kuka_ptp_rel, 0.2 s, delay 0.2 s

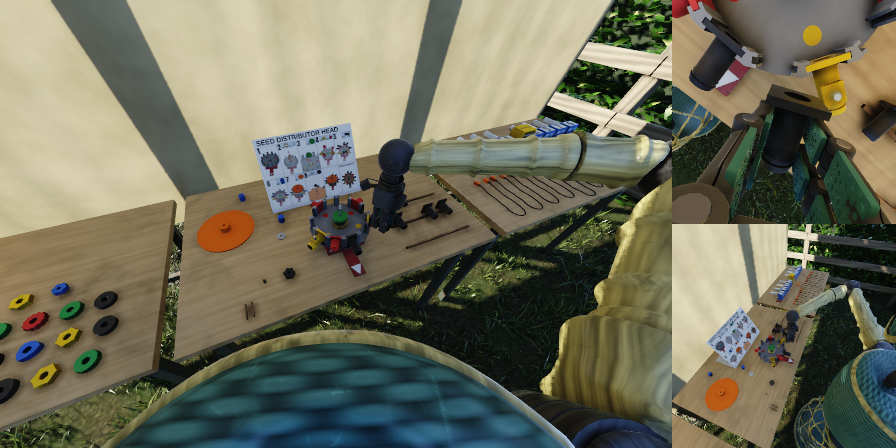R joints 106 53 71 124 95 80 26, 601 -183 967, 0 -1 -100, 69 -73 1, 27. Torso joints 646. Base. Head -4 48. Camera 129 -5 1493, 67 -4 -74, -6 -100 0

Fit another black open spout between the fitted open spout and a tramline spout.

PTP_REL {A1 -0.24, A2 -0.59, A3 -0.35, A4 0.05, A5 -0.66, A6 -0.30, A7 0.19}
GRIP(17.4)
